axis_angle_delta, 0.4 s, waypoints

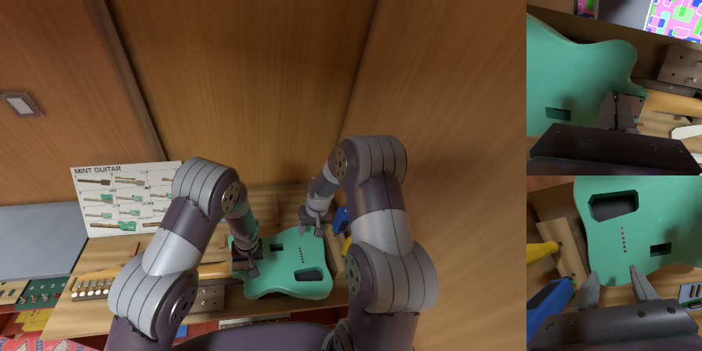R 436 -217 161, 1 0 -100, 0 100 0, 54. L 369 4 98, 0 0 -100, 0 100 0, 8. Base. Camera 25 -10 848, 71 -7 -70, -10 -99 0

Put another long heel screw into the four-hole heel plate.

right position: 0.0 0.0 0.0
left position: 0.0 0.0 -0.3; rotation: 0.16 0.98 0.13 0.1; gripper: 2.6
base: 0.0 0.0 0.0
